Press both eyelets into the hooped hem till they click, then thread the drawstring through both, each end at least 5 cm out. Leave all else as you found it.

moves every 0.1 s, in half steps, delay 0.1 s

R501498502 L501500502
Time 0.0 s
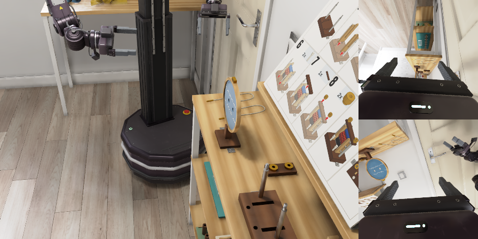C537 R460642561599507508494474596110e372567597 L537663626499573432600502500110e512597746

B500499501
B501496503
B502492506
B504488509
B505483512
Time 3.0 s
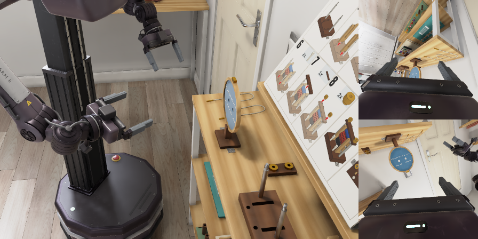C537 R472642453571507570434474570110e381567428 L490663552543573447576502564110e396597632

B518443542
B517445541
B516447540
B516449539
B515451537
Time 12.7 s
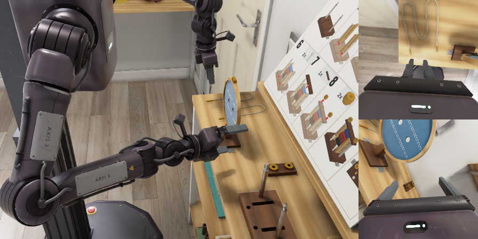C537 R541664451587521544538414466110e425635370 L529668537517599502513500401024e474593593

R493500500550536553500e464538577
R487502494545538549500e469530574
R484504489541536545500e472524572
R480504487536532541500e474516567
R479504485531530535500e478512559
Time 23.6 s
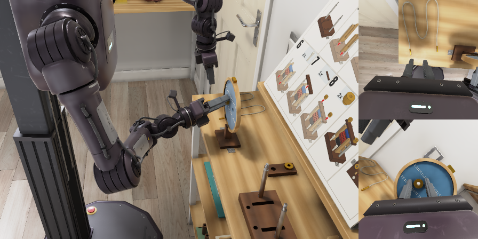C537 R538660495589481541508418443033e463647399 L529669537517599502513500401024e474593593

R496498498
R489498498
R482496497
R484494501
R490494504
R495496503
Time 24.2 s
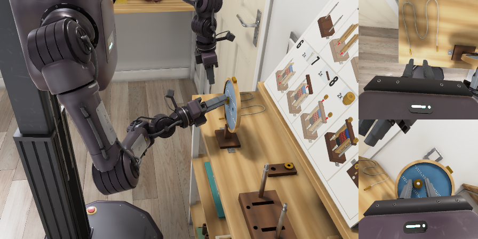C537 R536660495589481541508418443033e462647399 L529669537517599502513500401024e474593593

R497498499
hold
R498498497500500500479
hold
hold
hold
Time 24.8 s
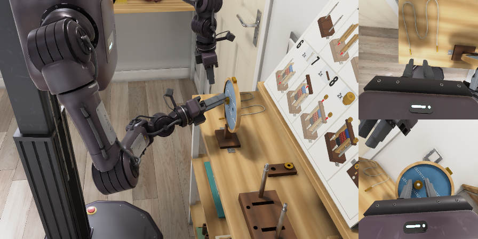C537 R535659495589481541508418443033e462647399 L529669537517599502513500401024e474593593

hold
hold
hold
R502498499
R507498500
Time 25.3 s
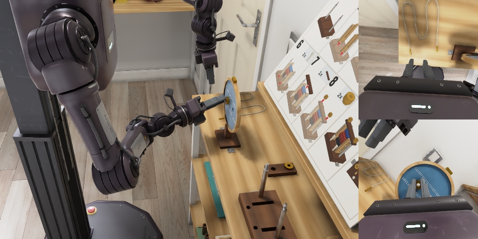C537 R535659495589481541508418443012e462647399 L529669537517599502513500401024e474593593

R514500500
R519500500
R527500502
R534500502
R539500501
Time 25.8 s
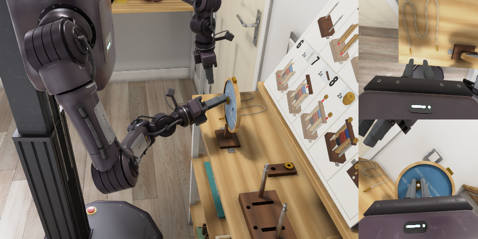C537 R536659496589480541508418443012e462647400 L528668537517598502513500401024e474593593

R542500502
hold
R540500503
R524500501
R506500498
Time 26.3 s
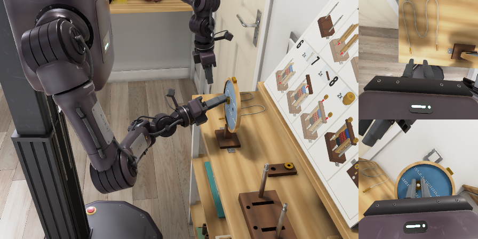C537 R537659496589480541508418443012e463647400 L527668536517598503513500401024e474594593

R488500496
R475500494e494500494
R473498496e498500497
hold
hold
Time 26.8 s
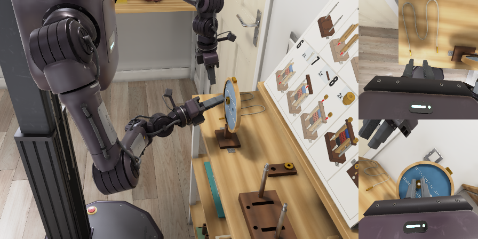C537 R534660495589481540508418443012e461647399 L529669537517599502513500401024e475593593

hold
R501502487502502503524
R501506476505506508527
R501514457508510516500
R501520442511514524500
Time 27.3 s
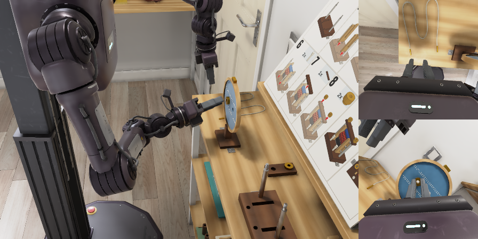C537 R534660493591483538510419442012e460647398 L529669537517599502513500401024e474593593

R505522433513516527500
R507524432513516527500
R509524433513516527500e490490469
R511524436514516529500
R515522438514516529500
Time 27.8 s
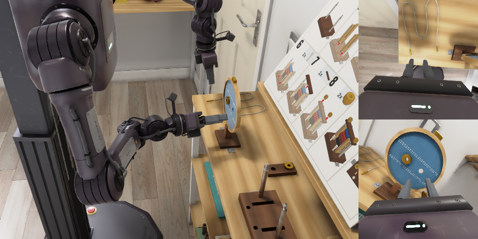C537 R535667475597504524520430431039e454646389 L529669537517599502513500401024e474593593

R516522440514516529500
R520520442514516529500
R523520447514516529500
R529520453513516527500
R533518455511516529500e515486483
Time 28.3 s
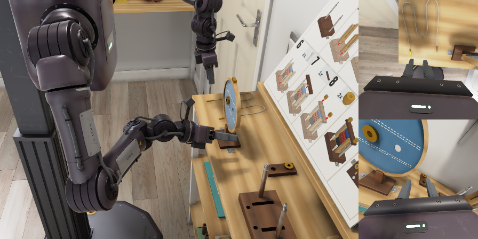C537 R541673460595529511526447419039e452643381 L529669537517599502513500401024e474593593

R536514460514516529500
R540514465514516529500
R541514472514516529500
R542512476513516527500
R543510482511516529500
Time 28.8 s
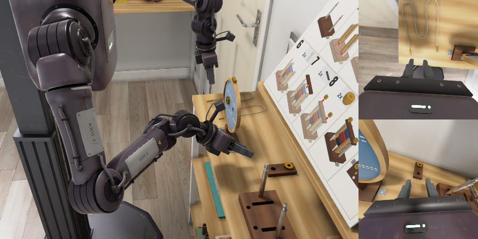C537 R552678450585553502525465410039e456640379 L529669537517599502513500401024e474593593

R545510485512518530500
R546510490514518529500
R544510495513516527500
R544508503511516529500
R546506506511518529500
